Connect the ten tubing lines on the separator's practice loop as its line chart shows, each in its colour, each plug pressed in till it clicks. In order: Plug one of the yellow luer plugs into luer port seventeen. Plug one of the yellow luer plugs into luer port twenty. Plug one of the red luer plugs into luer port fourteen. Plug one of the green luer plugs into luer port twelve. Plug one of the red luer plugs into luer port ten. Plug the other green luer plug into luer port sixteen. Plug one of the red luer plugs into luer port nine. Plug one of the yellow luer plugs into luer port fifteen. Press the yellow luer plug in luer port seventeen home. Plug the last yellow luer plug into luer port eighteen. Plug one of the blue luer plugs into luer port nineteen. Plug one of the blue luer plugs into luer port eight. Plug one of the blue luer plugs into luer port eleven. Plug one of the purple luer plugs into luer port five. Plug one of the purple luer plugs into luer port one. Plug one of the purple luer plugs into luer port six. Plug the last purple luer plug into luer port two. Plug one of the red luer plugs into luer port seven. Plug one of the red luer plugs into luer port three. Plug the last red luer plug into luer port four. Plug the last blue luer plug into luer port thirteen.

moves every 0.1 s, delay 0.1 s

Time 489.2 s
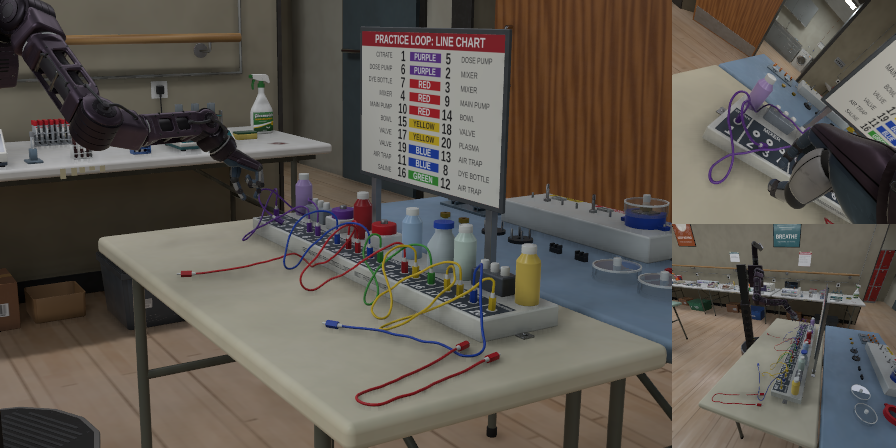C513 R450606765506600502592493539009t512524604i513555605m505537562r492534555l482533550e379557705

R515496511486470499500e533469509
R516498511486471499500e530472515
R516501511486471498500
R516503512486471498500
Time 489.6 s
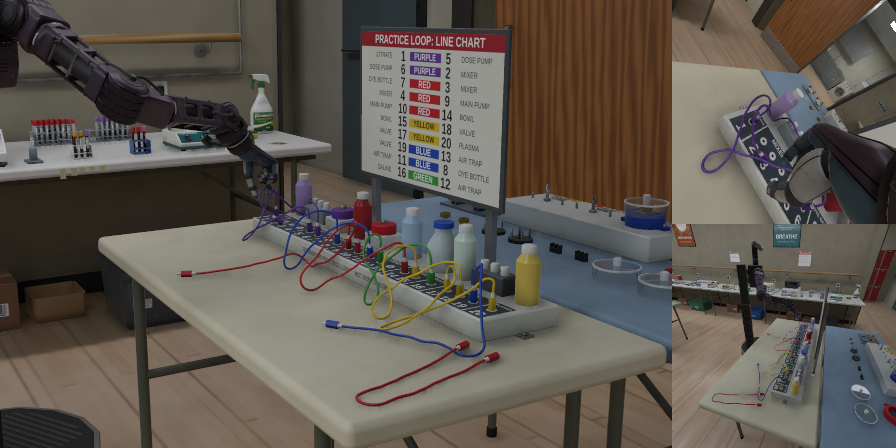C513 R457605768511598486569503572011t512523605i513555605m506537562r492534555l482533550e392545708

R515506512486470498500
R515509513486471498500
R515514514487472498500
R515517515488475498500
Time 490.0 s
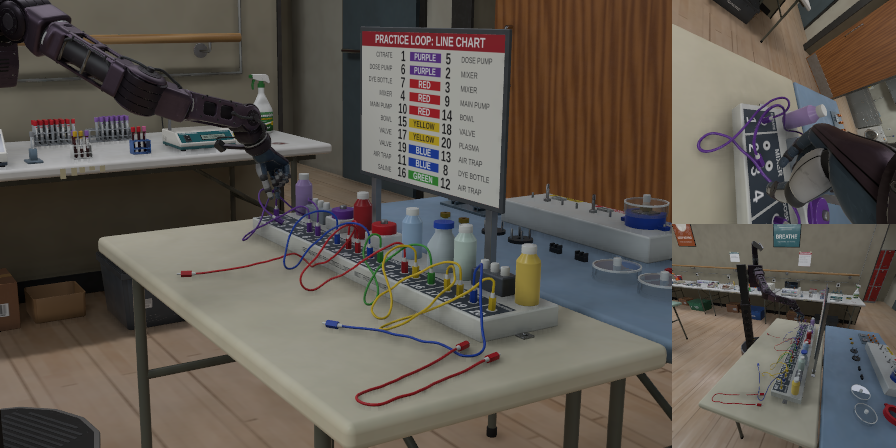C513 R463608772521594474536518592011t512523605i513555605m506537562r492534555l482533550e399542719

R513517513492484499500
R509515511
R505510506499498499500
R502505503
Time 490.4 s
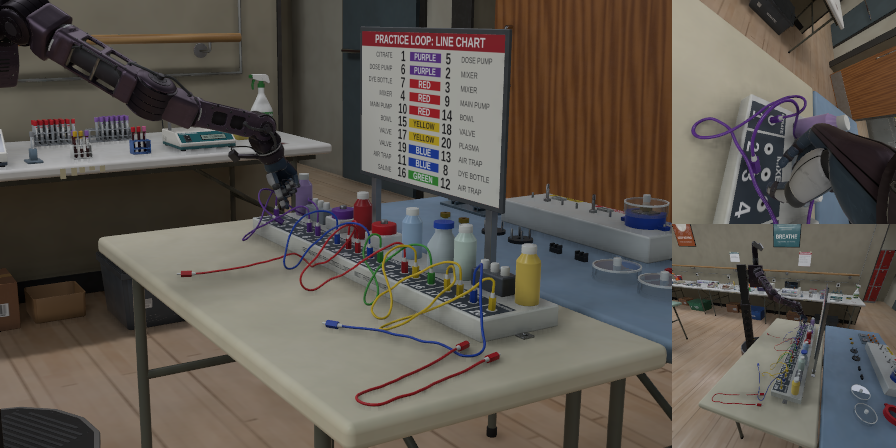C513 R469615777527591470519526595011t512523605i513555605m506537562r492534555l482533550e401546735

hold
hold
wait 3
R498499499
hold
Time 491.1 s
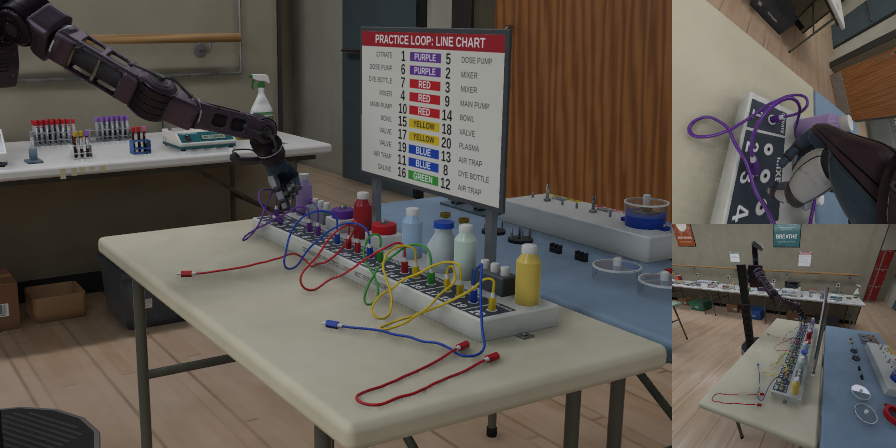C513 R469616778528591470518526595011t512523605i513555605m506537562r492534555l482533550e401547737

hold
hold
R498501500t501502499
R498503499t501507498i501496499l501500499
R498506499t500502500i500499500l501500500
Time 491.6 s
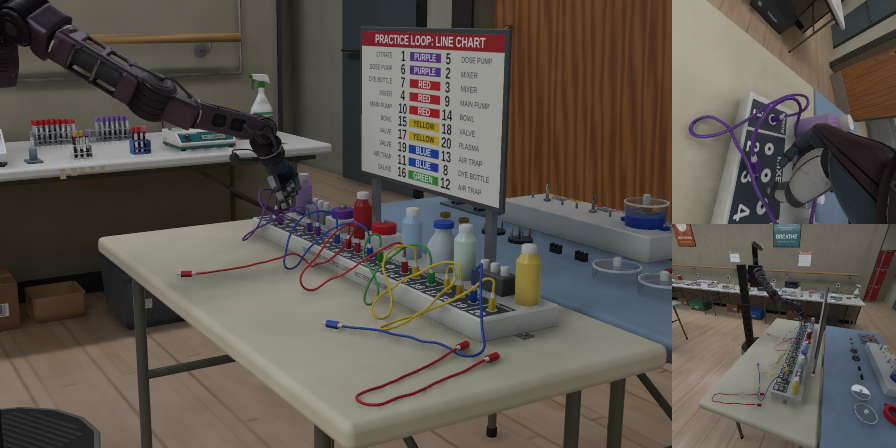C513 R469616777528591470518526595011t512523605i513555605m506537562r492534555l482533550e401547737

R498507499499500500500t500506499i500495499l500500499
R498508499t501511497i501490497m500500497r500500497l500500498
R497508498499499500500t502517494i503484494
R496507498t499494502i499505502m500500501r500500501l500500501
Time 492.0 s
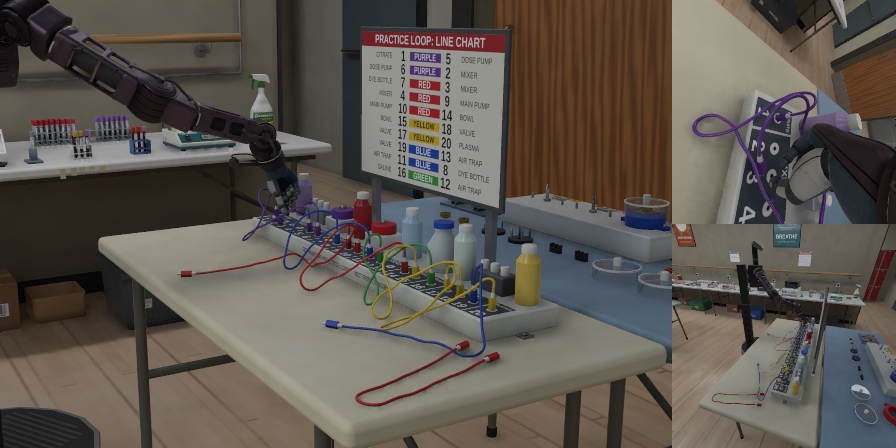C513 R469619777528591469518526595000t513531603i513549604m506537561r492534555l482533549e400548739

R495507498499499500500t499489503i498509503m500500502r500500502
R493505499m500500502
R491503500499500501500r500500501
R490500501499500501500
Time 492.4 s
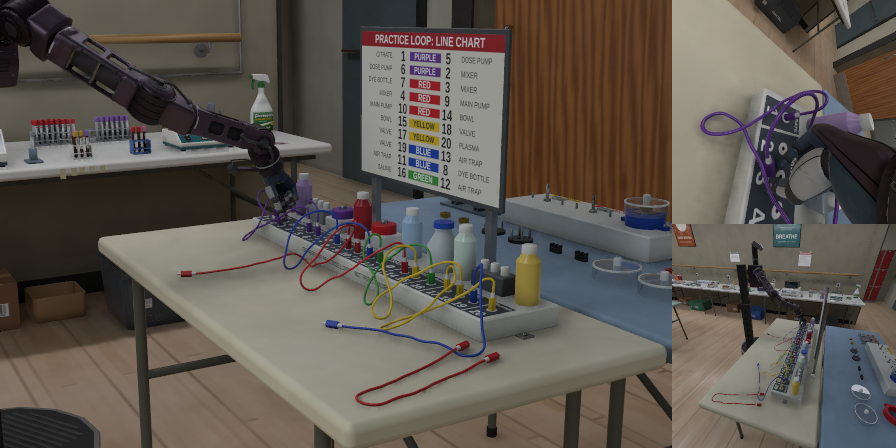C513 R468622776528591469517527595006t513526604i513553605m506537562r492534555l482533550e399549739

R490499503
R492499503
hold
hold
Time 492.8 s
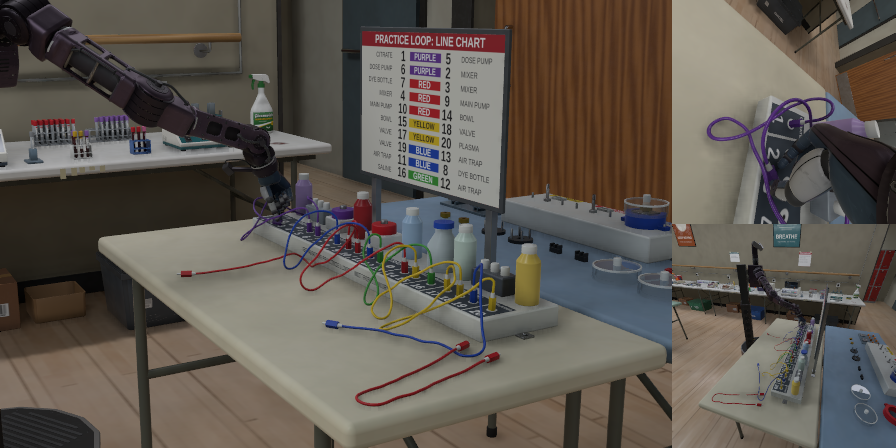C513 R464622777527591468517528594008t512525604i513553605m506537562r492534556l482533550e399550736

R498499500
hold
hold
hold
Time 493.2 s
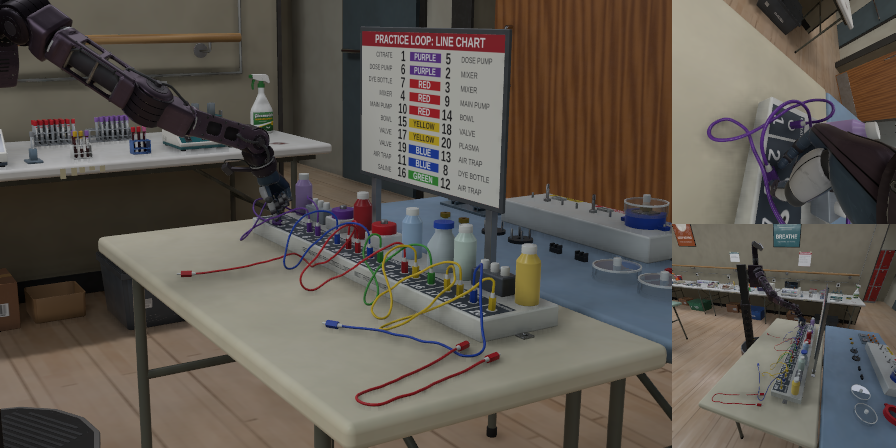C513 R464622777527591468517528594008t512525604i513553605m506537562r492534556l482533550e399550736

hold
hold
hold
R499499500500500498500t501497500i500503500
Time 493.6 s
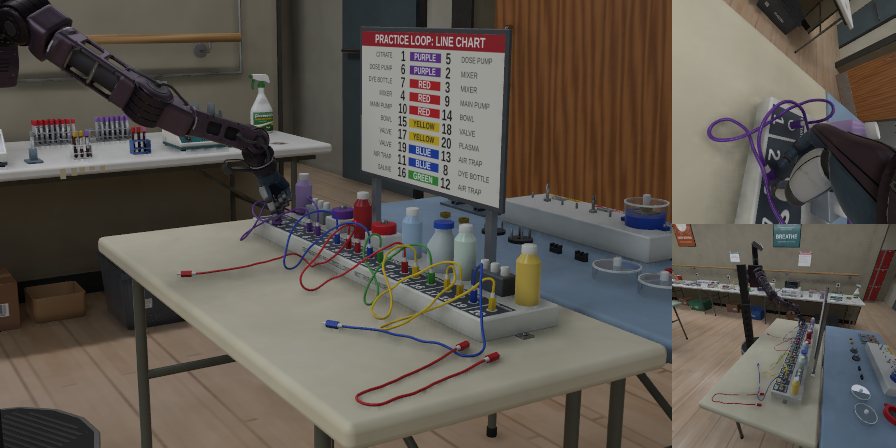C513 R464622777527591468517528594008t512525604i513553605m506537562r492534556l482533550e399550736

R498499500501500496500
R497500498502501493500t501497500
R497500497503502489500
R496500497504503486500
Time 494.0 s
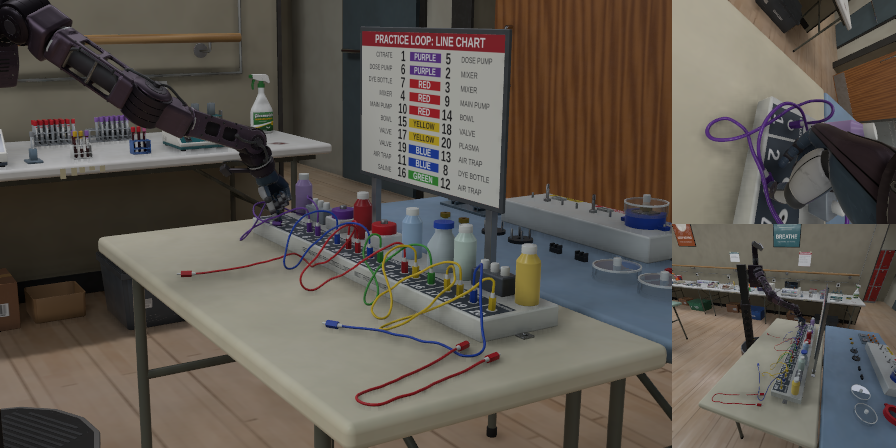C513 R464622777532590469518526595012t513522604i513556605m506537562r492534556l482533550e398550733

R495500498505503483500
R495501499506503482500
R495503500506502482500
R496503500506502482500
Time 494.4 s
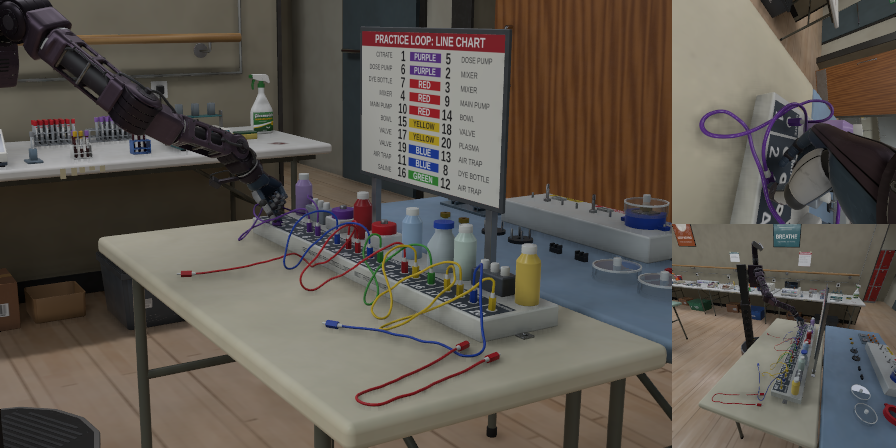C513 R463622776549583473527515595013t513521604i513556605m506537562r492534556l482533550e393553724

R496504500505503483500
R497505500504503486500
R497505500503502489500t502501500
R499503500502501492500t502502500
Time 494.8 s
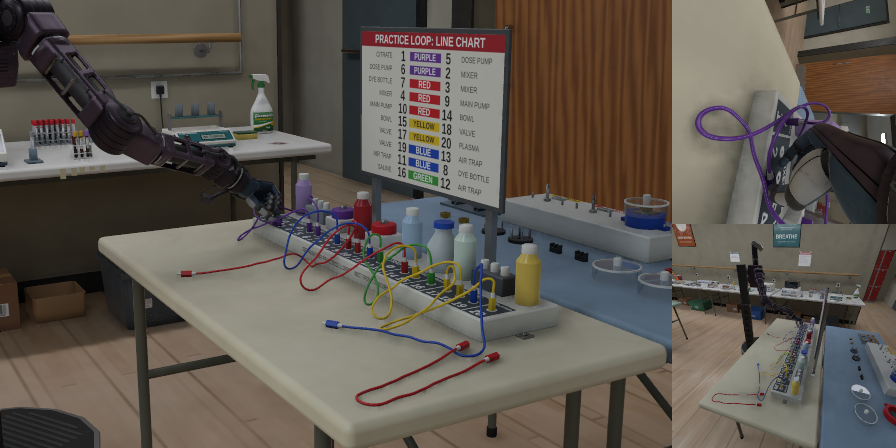C513 R463623776565572477532502595014t512520604i513556605m506537562r492534556l482533550e383563722

R498502500501501495500
hold
hold
hold
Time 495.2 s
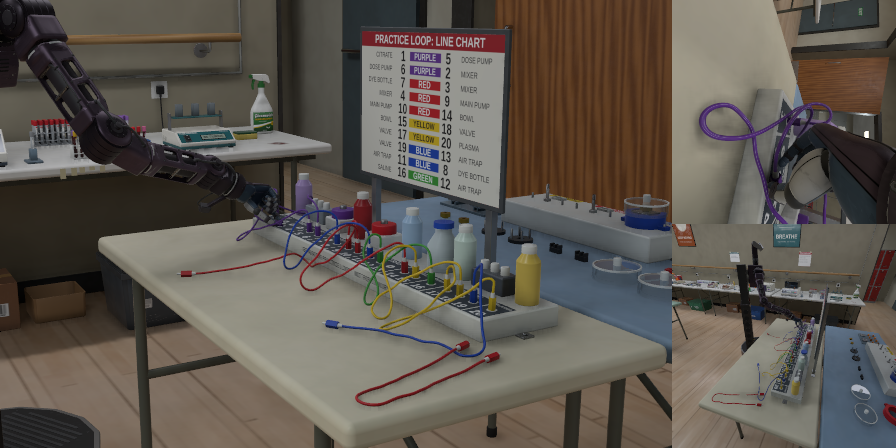C513 R463624776570568478533497594012t512522604i513556605m506537562r492534556l482533550e378568724

hold
hold
hold
R500500500500501499500
R501500500500502499500
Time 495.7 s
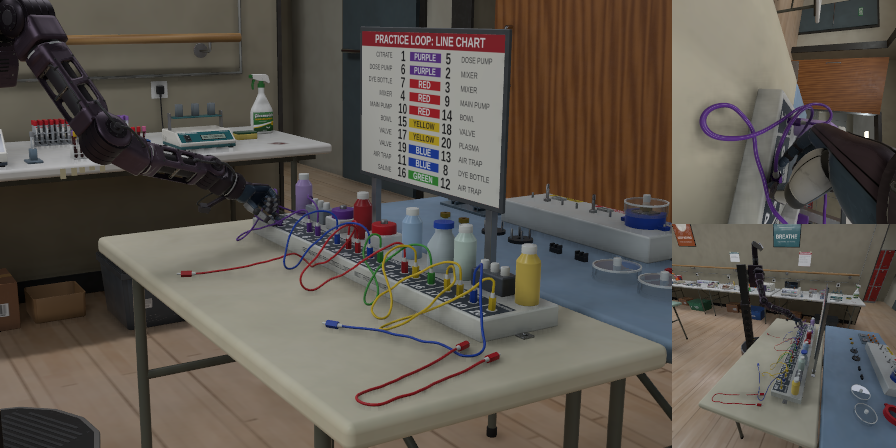C513 R463624776570568477533497594012t512522604i513556605m506537562r492534556l482533550e378568724

R501500499499504498500
R502500499499505498500
R501500499499505498500
R501500500
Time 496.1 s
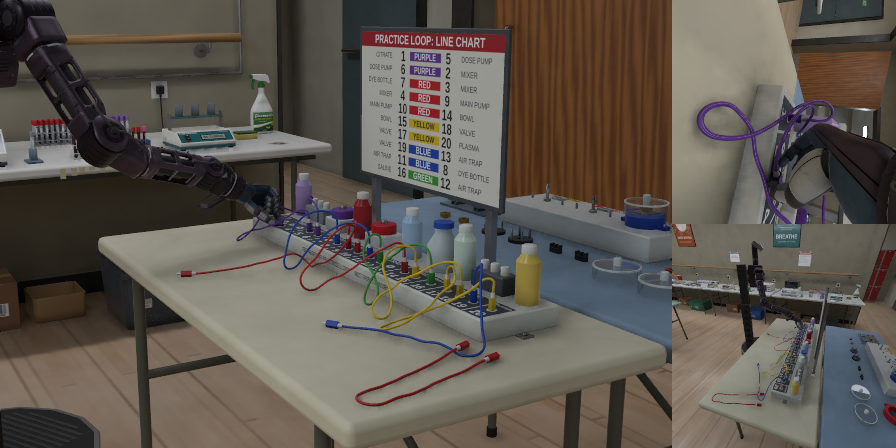C513 R463624775570566473538497593011t512523604i513556605m506537562r492534556l482533550e376570726

R500500500500502499500t502499500
Rt502499501
hold
hold
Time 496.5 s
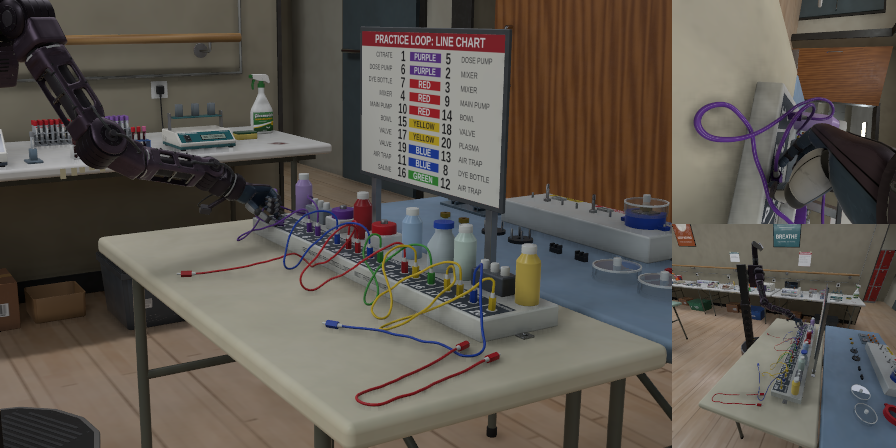C513 R464624775570565471540497592011t512523604i513556605m506537562r492534556l482533550e375571728

hold
R501501499500497500500t502498500
R502501498500495500500
hold
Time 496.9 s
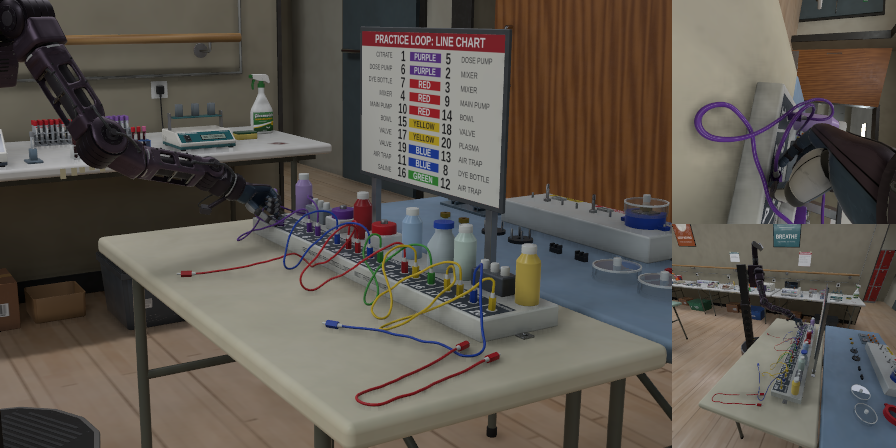C513 R464624775571565473538497592011t513523605i513556605m506537562r492534556l482533550e375571728

hold
hold
hold
R500501500t501504500i500496500
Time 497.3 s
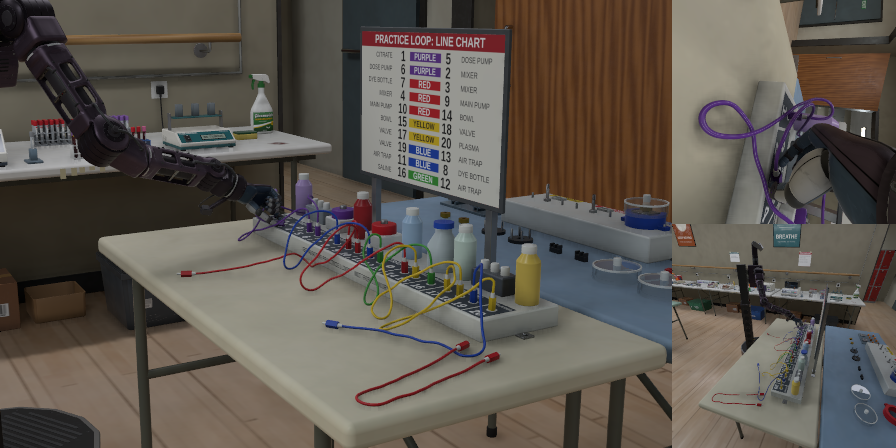C513 R464624775571565474536497593012t512522604i513556605m506537562r492534556l482533550e376569727

R500502500t501505500
Rt501505500i500496500
Rt501505500i500496500
Rt502505500i501495500
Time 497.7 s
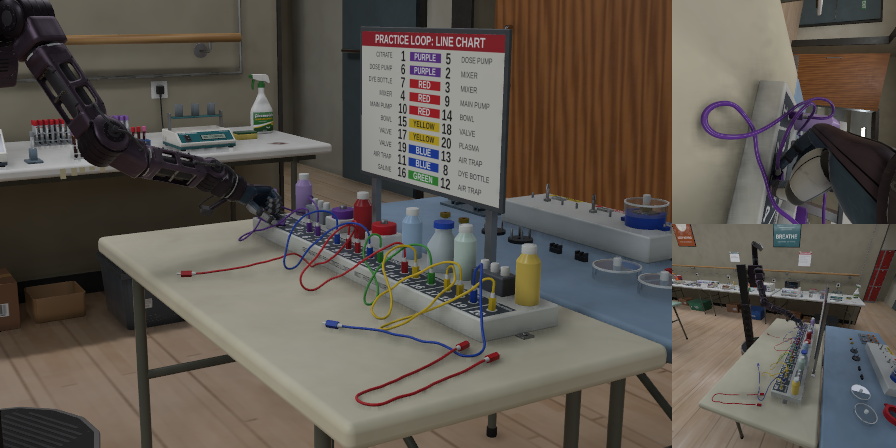C513 R464624774571565474536497593007t511526605i513553605m506537562r492534556l482533550e376569727

Rt502505500i501495500
Rt501501500i501494500
Rt502506498i501494498
Rt502514496i502486495m500500498r500500498l500500498
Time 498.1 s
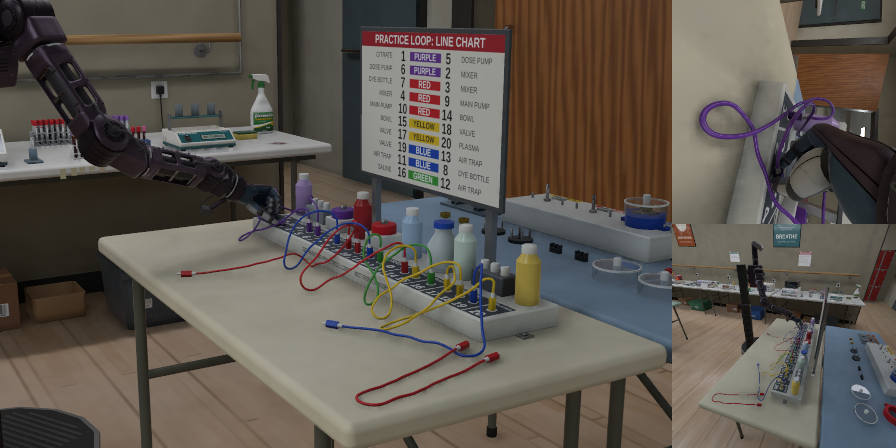C513 R464624775572565475536497593003t512528605i513551606m506537562r492534556l482533550e376570727

Rt503521492i504479491m500500497l501500498
Rt503522492i504478491r500500497
Rm500500497l501500498
Rt503520492i504479491r500500498
